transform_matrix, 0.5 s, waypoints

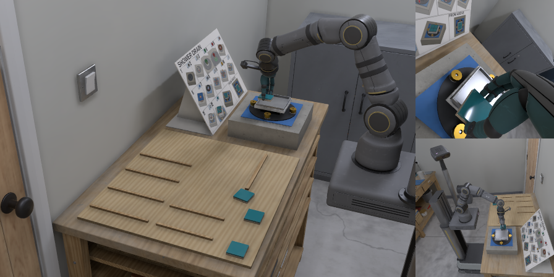R 473 -187 156, 0 12 -99, -2 -99 -12, 44, tips 12 10 104, 18 66 105, 4 67 105. Base. Camera 79 1462 947, 30 -81 -50, -93 -36 2
matrix: 1.000 -0.015 0.003 0.473 -0.016 -0.993 0.117 -0.187 0.002 -0.117 -0.993 0.156; gripper: 0.044; thumb: 0.012 0.010 0.104; index: 0.018 0.066 0.105; middle: 0.004 0.067 0.105
base: 0.000 0.000 0.000

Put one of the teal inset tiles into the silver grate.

matrix: 1.000 -0.015 0.007 0.481 -0.015 -0.992 0.122 -0.218 0.005 -0.122 -0.993 0.139; gripper: 0.030; thumb: 0.013 0.017 0.104; index: 0.018 0.062 0.105; middle: 0.004 0.065 0.104
